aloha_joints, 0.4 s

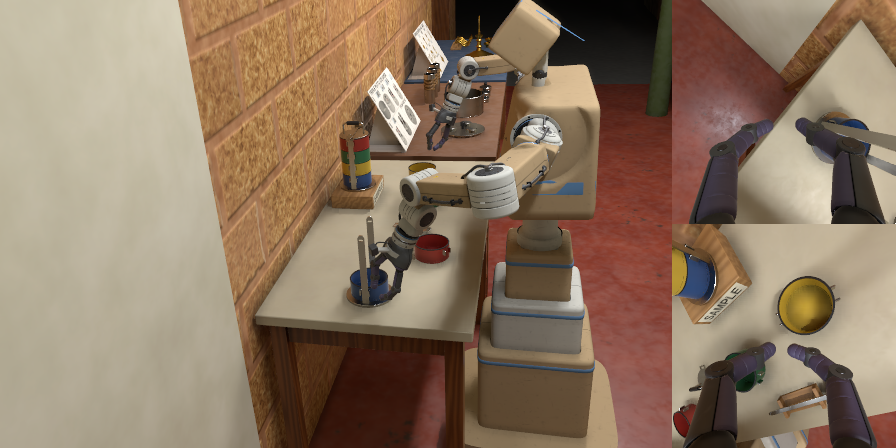R joints 38 92 -40 104 -61 4 -129, 372 -515 883, 39 15 -91, -53 -77 -36, 13, tips 0 -18 144, 0 12 144. L joints 112 78 -122 123 -60 -21 -95, 385 435 861, 43 4 -90, 64 -71 28, 25, tips 0 21 145, 0 -20 146. Torso joints 456. Base. Camera 67 1774 1722, 26 -86 -44, -96 -25 -9
[1.959, 1.359, -2.122, 2.150, -1.050, -0.375, -1.658, 0.20, 0.000, 0.021, 0.145, 0.000, -0.020, 0.146, 0.658, 1.610, -0.697, 1.816, -1.060, 0.076, -2.255, 0.10, 0.000, -0.018, 0.144, 0.000, 0.012, 0.144, 0.456, 0.000, 0.000, 0.000]

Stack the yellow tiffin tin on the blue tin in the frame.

[1.959, 1.359, -2.122, 2.150, -1.051, -0.376, -1.658, 0.20, 0.000, 0.022, 0.145, 0.000, -0.020, 0.146, 0.614, 1.542, -0.727, 1.662, -1.053, -0.043, -2.176, 0.20, 0.000, -0.021, 0.146, 0.000, 0.020, 0.147, 0.456, 0.000, 0.000, 0.000]
